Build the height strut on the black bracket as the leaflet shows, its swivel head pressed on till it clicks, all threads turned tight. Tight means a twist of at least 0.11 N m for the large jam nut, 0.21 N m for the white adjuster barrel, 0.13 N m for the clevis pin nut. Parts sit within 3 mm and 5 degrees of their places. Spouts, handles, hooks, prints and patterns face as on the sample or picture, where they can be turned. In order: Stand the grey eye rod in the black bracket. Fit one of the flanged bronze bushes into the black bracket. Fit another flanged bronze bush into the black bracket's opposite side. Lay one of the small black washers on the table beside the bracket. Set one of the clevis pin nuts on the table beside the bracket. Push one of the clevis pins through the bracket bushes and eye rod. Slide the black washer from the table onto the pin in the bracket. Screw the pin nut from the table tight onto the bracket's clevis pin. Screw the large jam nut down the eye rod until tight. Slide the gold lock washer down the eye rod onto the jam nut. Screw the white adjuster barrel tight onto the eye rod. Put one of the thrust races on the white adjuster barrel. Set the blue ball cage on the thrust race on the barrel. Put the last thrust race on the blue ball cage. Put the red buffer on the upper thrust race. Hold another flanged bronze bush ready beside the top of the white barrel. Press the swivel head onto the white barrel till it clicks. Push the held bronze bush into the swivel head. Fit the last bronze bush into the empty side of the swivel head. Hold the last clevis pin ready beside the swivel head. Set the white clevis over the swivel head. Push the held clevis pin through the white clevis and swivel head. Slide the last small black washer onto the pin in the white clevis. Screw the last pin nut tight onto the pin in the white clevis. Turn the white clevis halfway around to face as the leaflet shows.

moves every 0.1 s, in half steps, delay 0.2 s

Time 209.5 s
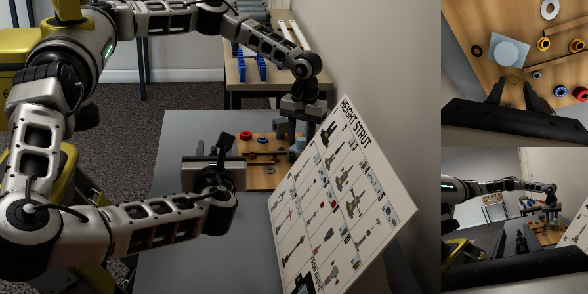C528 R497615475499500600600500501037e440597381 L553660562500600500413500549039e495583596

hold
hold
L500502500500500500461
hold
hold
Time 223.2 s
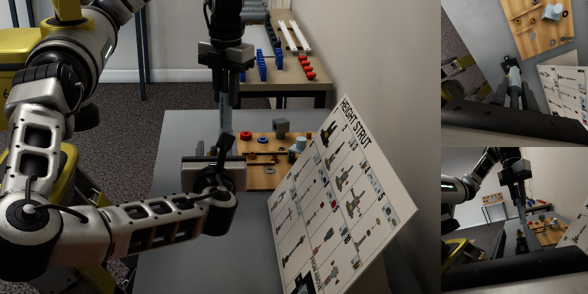C528 R497615475499500600600500501037e440597381 L502610514500600500584500446027e485536583

L488504485
L496510495
L500508500
hold
hold
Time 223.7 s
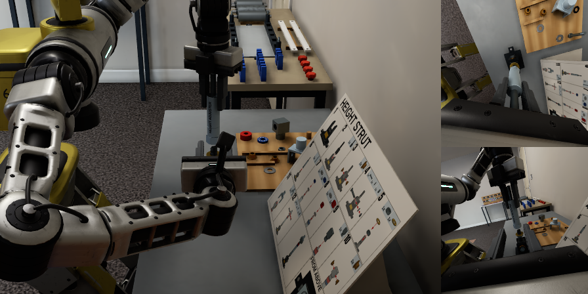C528 R498615475499500600600500501037e440597381 L497610509500600500588500453027e485533576

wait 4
L503502501
L503508501
L501510502
L498510501
L500508500
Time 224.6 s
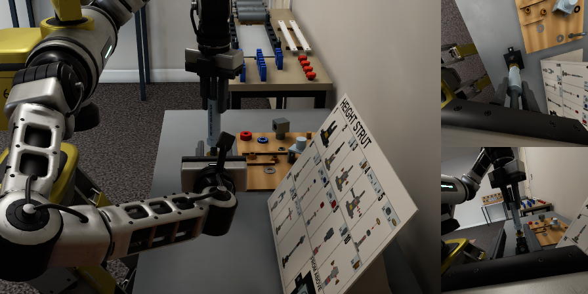C528 R498615475499500600600500501037e440597381 L497612509500600500588500453027e485534576

L500506500
L499504498
hold
L500506500498500501500
hold
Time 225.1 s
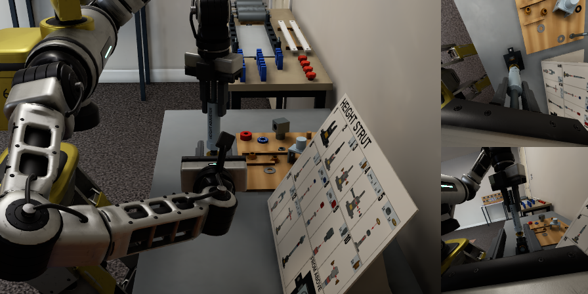C528 R497614475499500600600500501037e440597381 L497613509500600501588500453027e486534576

hold
L500506500498510501500
L500506500498526501500
L500506500498564501500
L499506498499598503500
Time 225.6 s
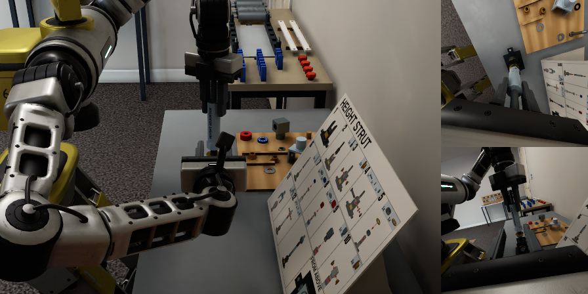C528 R497615475499500600600500501037e440597381 L497613509500600501586500448027e486534576

L500506500499614503500
L498506501499618503500
L498506501499618503500e516532509
L498506501501618502500
L498506501501618502500
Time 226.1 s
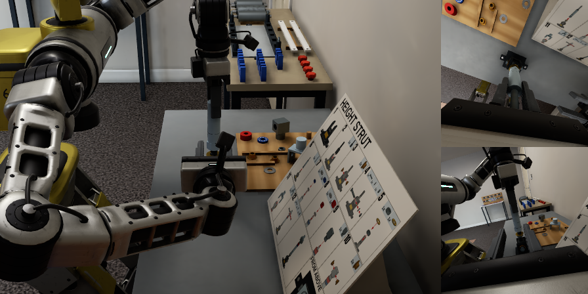C528 R497615475499500600600500501037e440597381 L497613509501600500508500400027e490542579

L499506503501618502500
L499506503503618501500
L499504503503620501500
L499504503503620501500e511526500
L500504504503618501500
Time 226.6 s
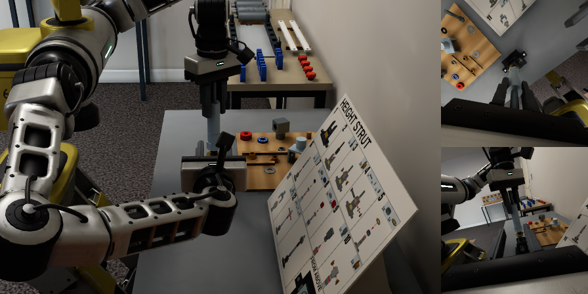C528 R497615475499500600600500501037e440597381 L497613509501600499414500449027e494550581

L500504504503618501500
L501504504502616499500
L501504502502616499500e506518498
L501504504502618499500
L501504504501618497500
